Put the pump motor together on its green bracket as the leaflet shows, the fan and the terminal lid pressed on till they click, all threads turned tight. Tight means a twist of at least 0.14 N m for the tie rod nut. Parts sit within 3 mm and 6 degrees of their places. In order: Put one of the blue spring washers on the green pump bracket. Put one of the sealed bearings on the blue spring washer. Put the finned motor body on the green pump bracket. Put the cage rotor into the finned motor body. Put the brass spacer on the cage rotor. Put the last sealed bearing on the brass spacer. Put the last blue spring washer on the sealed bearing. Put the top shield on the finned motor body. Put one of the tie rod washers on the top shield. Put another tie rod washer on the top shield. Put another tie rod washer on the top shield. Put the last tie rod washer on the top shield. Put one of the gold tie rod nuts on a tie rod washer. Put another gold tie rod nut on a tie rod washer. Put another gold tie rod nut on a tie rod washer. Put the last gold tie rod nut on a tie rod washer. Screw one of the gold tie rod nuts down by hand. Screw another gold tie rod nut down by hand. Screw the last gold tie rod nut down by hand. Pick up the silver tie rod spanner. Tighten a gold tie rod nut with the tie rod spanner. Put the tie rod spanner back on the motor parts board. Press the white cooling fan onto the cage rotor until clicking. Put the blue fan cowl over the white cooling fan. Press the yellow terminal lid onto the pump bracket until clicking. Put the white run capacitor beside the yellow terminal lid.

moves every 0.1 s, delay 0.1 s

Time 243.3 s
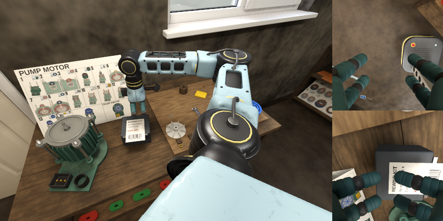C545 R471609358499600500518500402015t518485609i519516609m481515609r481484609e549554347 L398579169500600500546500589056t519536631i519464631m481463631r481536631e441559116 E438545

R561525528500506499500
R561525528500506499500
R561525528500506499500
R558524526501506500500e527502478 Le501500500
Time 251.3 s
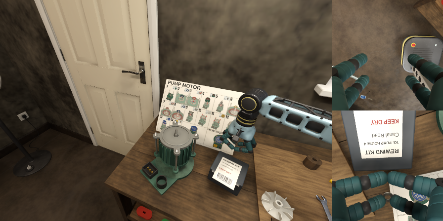C534 R566612348500600499424500565000t518493608i519507608m481510609r481490609e612556287 L386584258500600500595500530056t519536631i519464631m481463631r481536631e378563189 E483534

R474487512500526500500
R473487513500525500500
R473486513500525500500
R473487513501525500500
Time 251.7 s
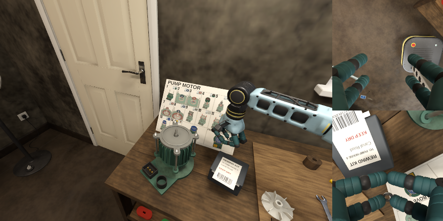C534 R558608353500600499446501584000t518493608i519507608m481510609r481490609e607555294 L386584258500600500595500530056t519536631i519464631m481463631r481536631e378563189 E483534

R474487513501525501500
R474487513501525501500
R474487513501526501500
R473488513500526500500
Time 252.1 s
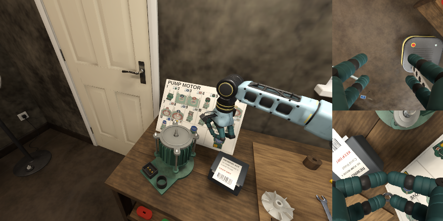C534 R549604357500600500471500596000t518493608i519507608m481510609r481490609e601553300 L386584258500600500595500530056t519536631i519464631m481463631r481536631e378563189 E483534

R473488513500526500500e476491517
R473489513500525500500
R474490513501525500500
R474492512501525500500
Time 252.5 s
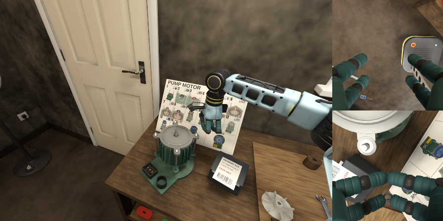C534 R541601361500600499500501600000t518493608i519507608m481510609r481490609e593551306 L386584258500600500595500530056t519536631i519464631m481463631r481536631e378563189 E483534

R474493513501525500500
R474494513501525500500
R474494513501525500500
R474495513501526500500
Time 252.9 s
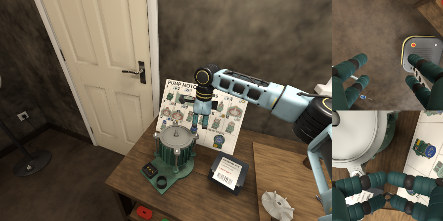C534 R532598366500600499527501596000t518493608i519507608m481510609r481490609e585549310 L386584257500600500595500530056t519536631i519464631m481463631r481536631e378563189 E483534

R474496513501526500500
R474497513500526500500
R474497512500525500500
R474497512501525500500e467495508
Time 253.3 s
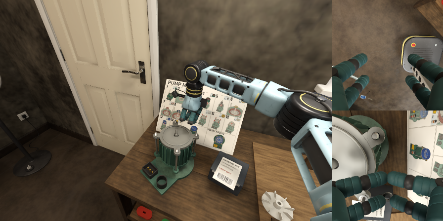C534 R524597370500600499553500585000t518493608i519507608m481510609r481490609e576549314 L386584257500600500595500530056t519536631i519464631m481463631r481536631e379563189 E483534

R475497512501524500500
R477497511501523500500
R479498510501520500500
R481499509501518500500
